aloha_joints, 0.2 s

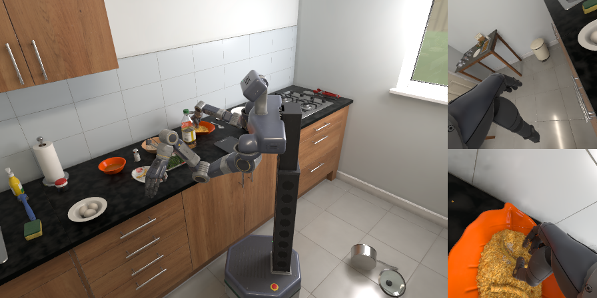R joints 63 70 -56 46 32 -66 34, 545 -665 21, 0 0 -100, 55 -83 0, 12, tips 18 28 106, 18 66 108, 6 44 74, -10 40 66, -21 39 59. L joints -20 64 28 96 -68 -113 19, 497 313 191, 2 -2 -100, -36 -93 1, 96, tips 15 12 123, 21 -106 124, 4 -106 125, -13 -107 122, -28 -104 102. Torso joints 570. Base. Camera 14 1318 982, 14 -86 -50, -99 -13 -4
[-0.346, 1.111, 0.484, 1.679, -1.179, -1.973, 0.338, 1.00, 0.015, 0.012, 0.123, 0.021, -0.106, 0.124, 0.004, -0.106, 0.125, -0.013, -0.107, 0.122, -0.028, -0.104, 0.102, 1.093, 1.221, -0.985, 0.804, 0.563, -1.156, 0.596, 0.12, 0.018, 0.028, 0.106, 0.018, 0.066, 0.108, 0.006, 0.044, 0.074, -0.010, 0.040, 0.066, -0.021, 0.039, 0.059, 0.570, 0.000, 0.000, 0.000]

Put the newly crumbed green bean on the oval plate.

[-0.346, 1.111, 0.484, 1.679, -1.179, -1.973, 0.338, 1.00, 0.015, 0.012, 0.123, 0.021, -0.106, 0.124, 0.004, -0.106, 0.125, -0.013, -0.107, 0.122, -0.028, -0.104, 0.102, 1.093, 1.221, -0.985, 0.804, 0.563, -1.156, 0.595, 0.13, 0.017, 0.028, 0.106, 0.017, 0.066, 0.108, 0.006, 0.044, 0.075, -0.010, 0.040, 0.066, -0.021, 0.040, 0.059, 0.570, 0.000, 0.000, 0.000]
